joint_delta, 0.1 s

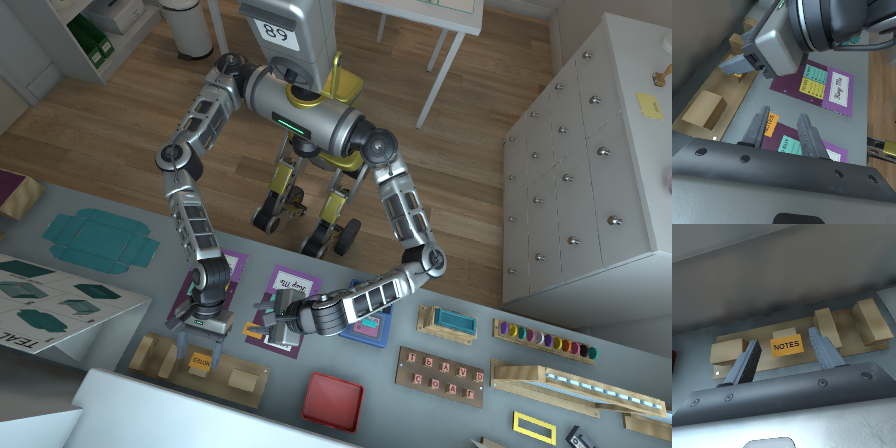R joints 85 -8 -88 50 -133 56 55, 661 114 76, 72 20 -66, 27 -96 0, 68. L joints 58 53 -46 96 -81 67 -34, 527 180 101, 32 -68 -66, -91 -42 1, 40. Torso joints 231. Base. Camera 567 335 852, -41 -15 -90, -50 86 9

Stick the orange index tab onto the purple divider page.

R491485497469495483498500 L500499500500500500500500 B500500500
